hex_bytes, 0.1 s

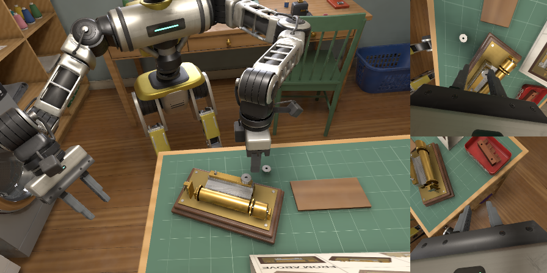R -274 452 280, 44 87 -24, -48 0 -88, 35. L 72 482 402, 0 100 0, -2 0 -100, 42. Base. Camera 1413, -7 70 71, 100 10 0

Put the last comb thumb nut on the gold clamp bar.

800800800800800800AF98A87468607FB8037469EB800800800
